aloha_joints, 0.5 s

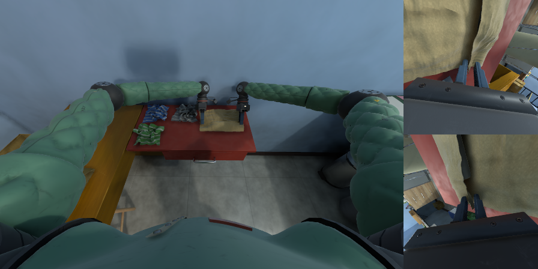R joints 77 40 -99 82 107 -99 -47, 741 -258 786, -62 1 -79, 79 -1 -62, 16. L joints 77 18 -99 74 112 -95 -36, 747 -6 786, -62 0 -79, -79 1 62, 16. Torso joints 681. Base. Head 0 52. Camera 142 -3 1433, 61 0 -79, 0 -100 0
[1.337, 0.323, -1.729, 1.291, 1.958, -1.666, -0.631, 0.14, 1.336, 0.697, -1.722, 1.434, 1.876, -1.729, -0.820, 0.15, 0.681, 0.000, 0.000, 0.000, -0.001, 0.900]

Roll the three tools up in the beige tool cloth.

[1.396, 0.350, -1.729, 1.361, 1.836, -1.566, -0.596, 0.32, 1.394, 0.725, -1.722, 1.496, 1.772, -1.618, -0.795, 0.27, 0.680, 0.000, 0.000, 0.000, 0.001, 0.899]
